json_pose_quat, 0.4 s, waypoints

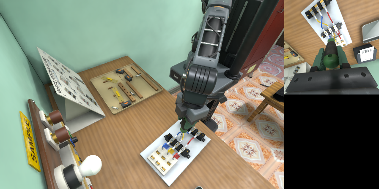R 482 279 1023, -1 1 -100, 23 97 0, 31. Base. Camera 796 447 1484, -41 -56 -72, -81 58 0
{"arm": {"position": [0.482, 0.279, 1.023], "rotation": [0.005, -0.117, -0.993, -0.002], "gripper": 0.031}, "base": [0.000, 0.000, 0.000]}

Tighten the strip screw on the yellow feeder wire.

{"arm": {"position": [0.483, 0.276, 1.023], "rotation": [0.005, 0.077, -0.997, -0.001], "gripper": 0.022}}
